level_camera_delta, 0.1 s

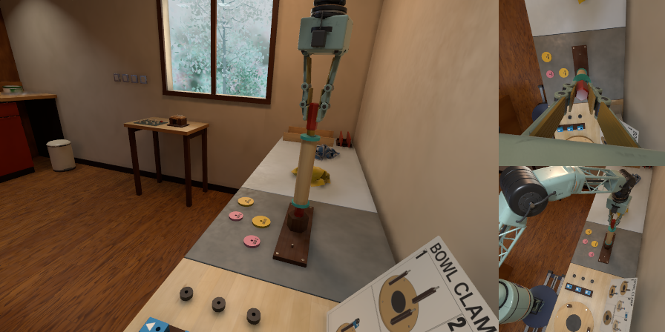R 196 97 717, 0 100 0, 86 0 -52, 27. Base. Camera 516, 2 36 93, 100 -5 0

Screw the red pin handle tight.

R500500500500528500512 B500500500
